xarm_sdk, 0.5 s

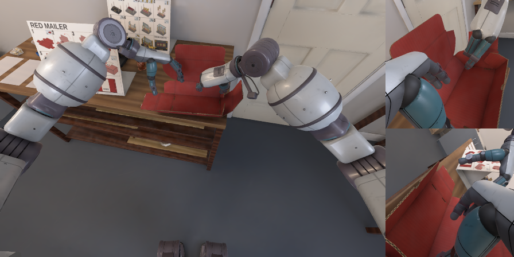R 708 -62 889, 45 -2 -89, 7 100 2, 47, tips 21 12 153, 22 104 154, 8 54 92. L 714 122 910, -21 -22 -95, -61 79 -5, 108, tips 22 6 153, 30 -122 154, 6 -122 154. Base. Camera 216 2 1344, 54 2 -84, 3 -100 0
right.set_servo_cartesian([708.3, -61.8, 889.0, 178.7, 26.8, 175.2])
right.set_gripper_position(337)
right.move_thumb(21.5, 11.6, 153.2)
right.move_index(21.5, 104.3, 154.5)
right.move_middle(8.2, 54.1, 92.4)
left.set_servo_cartesian([713.6, 121.8, 909.5, -177.3, -17.3, -143.3])
left.set_gripper_position(769)
left.move_thumb(21.8, 6.2, 152.9)
left.move_index(30.0, -121.8, 154.4)
left.move_middle(5.7, -122.0, 154.4)
base.move(0.0, 0.0, 0.0)

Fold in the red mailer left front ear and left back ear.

right.set_servo_cartesian([715.0, -48.7, 811.1, 178.5, 28.3, 175.1])
right.set_gripper_position(350)
right.move_thumb(21.4, 10.9, 153.5)
right.move_index(21.0, 105.8, 154.2)
right.move_middle(8.1, 54.2, 92.6)
left.set_servo_cartesian([722.2, 162.2, 908.0, -178.9, -38.4, -116.0])
left.set_gripper_position(771)
left.move_thumb(21.7, 6.2, 152.9)
left.move_middle(5.8, -121.6, 154.4)
